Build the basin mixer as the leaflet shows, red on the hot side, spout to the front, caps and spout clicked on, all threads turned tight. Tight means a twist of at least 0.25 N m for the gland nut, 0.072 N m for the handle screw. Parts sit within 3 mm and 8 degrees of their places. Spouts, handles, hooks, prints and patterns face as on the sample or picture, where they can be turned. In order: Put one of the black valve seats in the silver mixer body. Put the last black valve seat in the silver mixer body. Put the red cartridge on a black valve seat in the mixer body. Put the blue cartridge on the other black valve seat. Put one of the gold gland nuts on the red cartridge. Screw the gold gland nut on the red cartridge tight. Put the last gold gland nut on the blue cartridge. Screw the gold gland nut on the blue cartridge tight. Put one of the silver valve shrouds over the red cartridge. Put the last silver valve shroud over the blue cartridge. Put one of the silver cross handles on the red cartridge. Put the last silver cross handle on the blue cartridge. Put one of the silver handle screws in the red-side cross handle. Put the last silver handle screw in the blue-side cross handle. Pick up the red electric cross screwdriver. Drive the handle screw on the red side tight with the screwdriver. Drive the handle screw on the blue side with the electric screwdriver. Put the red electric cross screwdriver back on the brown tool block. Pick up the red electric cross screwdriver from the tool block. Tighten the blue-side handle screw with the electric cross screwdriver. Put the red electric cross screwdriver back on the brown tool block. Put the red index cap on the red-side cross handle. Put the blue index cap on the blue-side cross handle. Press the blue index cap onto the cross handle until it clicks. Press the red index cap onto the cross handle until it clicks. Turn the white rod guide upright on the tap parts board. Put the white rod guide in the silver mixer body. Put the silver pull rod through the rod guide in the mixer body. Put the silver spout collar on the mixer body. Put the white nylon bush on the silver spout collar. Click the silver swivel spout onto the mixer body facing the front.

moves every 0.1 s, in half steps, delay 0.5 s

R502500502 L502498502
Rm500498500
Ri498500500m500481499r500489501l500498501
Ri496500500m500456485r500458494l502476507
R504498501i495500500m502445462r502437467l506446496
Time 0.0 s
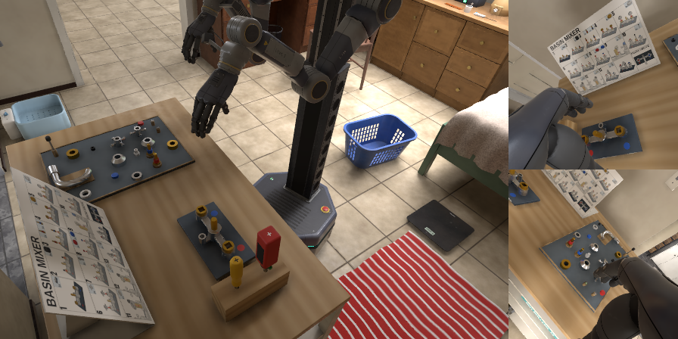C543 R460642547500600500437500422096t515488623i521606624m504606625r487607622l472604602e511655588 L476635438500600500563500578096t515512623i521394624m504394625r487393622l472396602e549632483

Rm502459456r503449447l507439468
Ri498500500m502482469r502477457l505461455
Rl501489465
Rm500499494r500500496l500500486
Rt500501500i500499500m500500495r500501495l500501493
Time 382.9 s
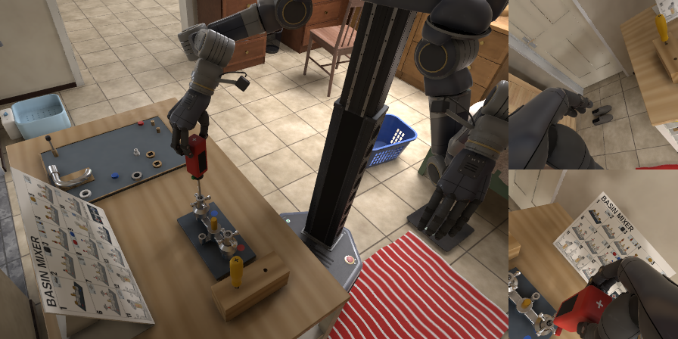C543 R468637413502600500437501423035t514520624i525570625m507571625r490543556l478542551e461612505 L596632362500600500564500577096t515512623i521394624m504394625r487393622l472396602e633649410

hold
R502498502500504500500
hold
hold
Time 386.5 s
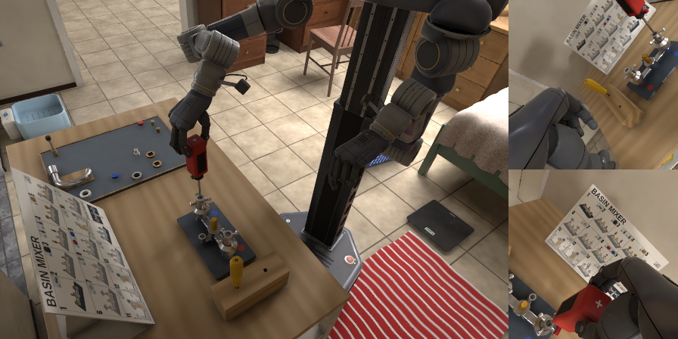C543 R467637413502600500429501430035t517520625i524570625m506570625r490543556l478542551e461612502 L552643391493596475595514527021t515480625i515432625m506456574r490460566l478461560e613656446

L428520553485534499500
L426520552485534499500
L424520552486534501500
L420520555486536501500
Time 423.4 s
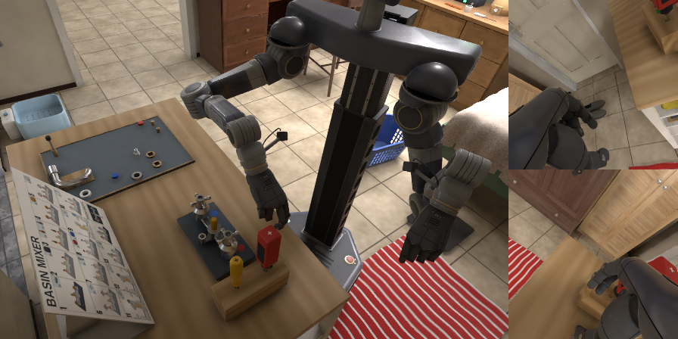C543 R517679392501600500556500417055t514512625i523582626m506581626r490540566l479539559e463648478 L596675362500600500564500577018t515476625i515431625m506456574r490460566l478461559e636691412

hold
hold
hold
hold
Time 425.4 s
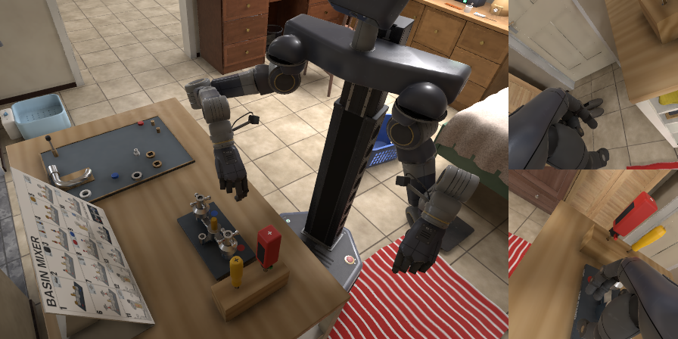C543 R490683423501600499534499406035t515522625i523572625m506572626r490540566l479539559e463662520 L596685362500600500564500577018t515476625i515431625m506456574r490460566l478461559e637700410

R429506584502522500500e548510559
R428506582502524502500e546506549
R428506582500524502500e545506543
R428506582500522500500e539504536
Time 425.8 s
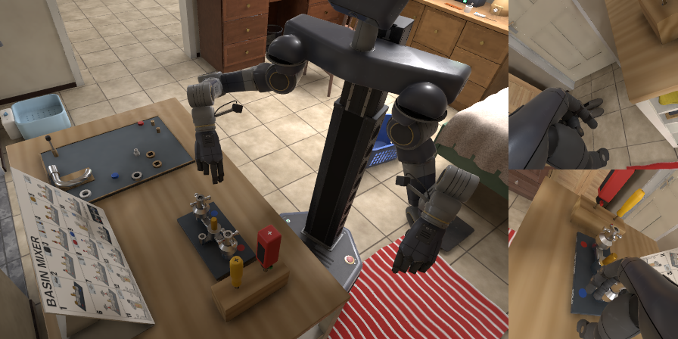C543 R474684441501600499518499402036t515522625i524573625m506572625r490540566l479539559e473665539 L596685362500600500564500577018t515476625i515431625m506456574r490460566l478461559e637700410

R428506582502522500500e531500530
R428506582502524502500e528496524
R428506582500524502500e523496519
R428506582500524500500e518494516
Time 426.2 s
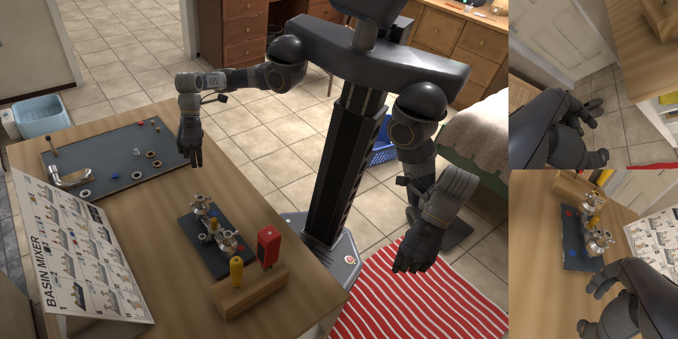C543 R458686459501600499500499400036t515522625i524573625m506572625r490540566l479539559e484668550 L596685362500600500564500577018t515476625i515431625m506456574r490460566l478461559e637700410

R428506582500522500500e511492514
R428504582500522502500e507490511
R428504582502522502500e500488508
R428504582502522502500e495484505
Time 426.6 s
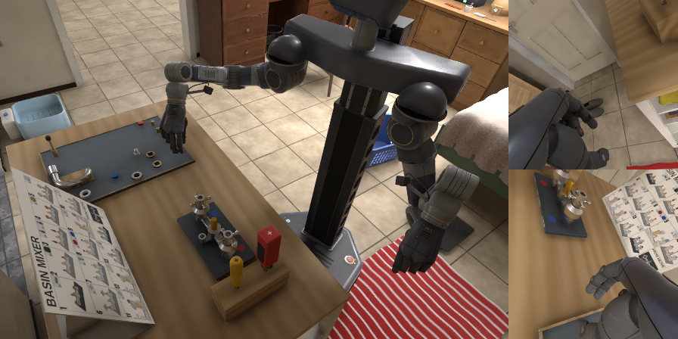C543 R442687477501600499483500402036t515522625i523573625m506572625r490540566l479539559e490667556 L596685362500600500564500577018t515476625i515431625m506456574r490460566l478461559e637700410

R428506582500522502500e490484502
R428506582500520502500e485482499
R430506581500520500500e478478495
R430506581500520502500e474476492
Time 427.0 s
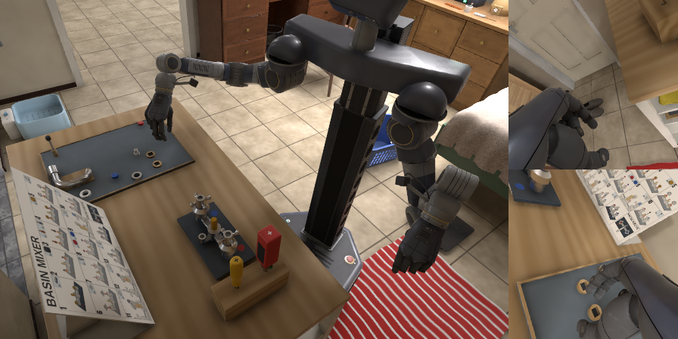C543 R428689493501600499468499405036t515522625i523573625m506572625r490540566l479539559e492666558 L596685362500600500564500577018t515476625i515431625m506456574r490460566l478461559e637700410

R432510579502518502500e471476488 L502500502
R437516574502516502500e467478483
R447522563500514502500e469484480
R465532543500510502500e480494484
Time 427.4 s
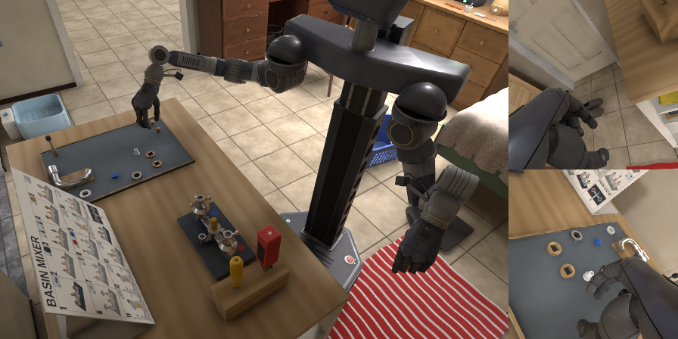C543 R409690513501600499452500412036t515522625i523573625m506572625r490540566l479539559e488661558 L596685362500600500564500577018t515476625i515431625m506456574r490460566l478461559e637700410

R482536522500506502500
R495522507
hold
hold
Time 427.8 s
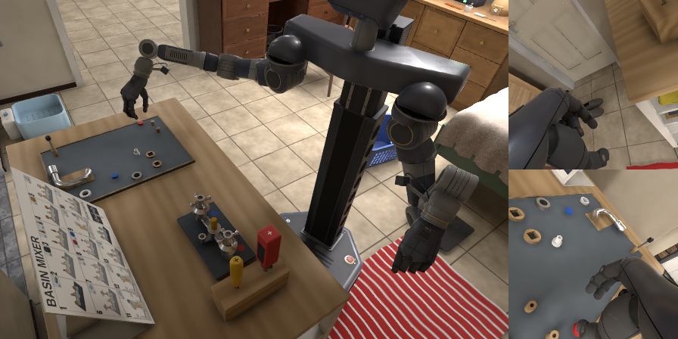C543 R396693528501600499442500419036t515522625i523573625m506572625r490540566l479539559e483657556 L596685362500600500564500577018t515476625i515431625m506456574r490460566l478461559e637700410

hold
hold
hold
R504498499
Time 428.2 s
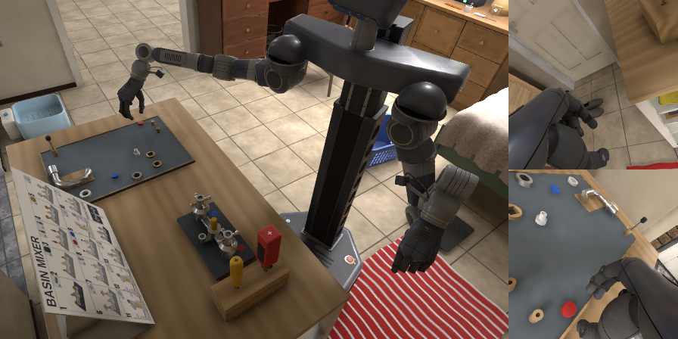C543 R391700534500600499438499422036t515522625i523573625m506572625r490540566l479539559e480657553 L596685362500600500564500577018t515476625i515431625m506456574r490460566l478461559e637700410

hold
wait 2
R513508495
R521518491502502500500
R517528492
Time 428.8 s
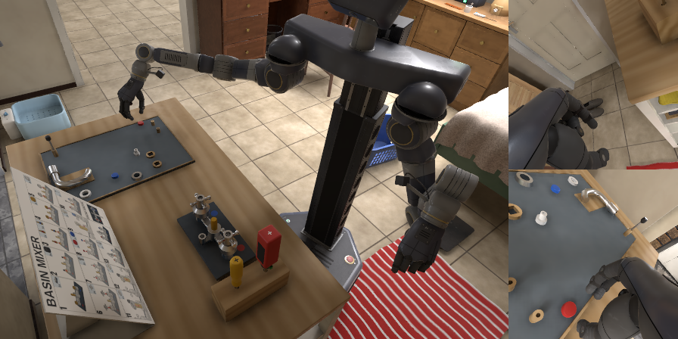C543 R391699534500600499438499422036t515522625i523573625m506572625r490540566l479539559e480657553 L596685362500600500564500577018t515476625i515431625m506456574r490460566l478461559e637700410

R511532495
R506528499
R504520499
R502508500
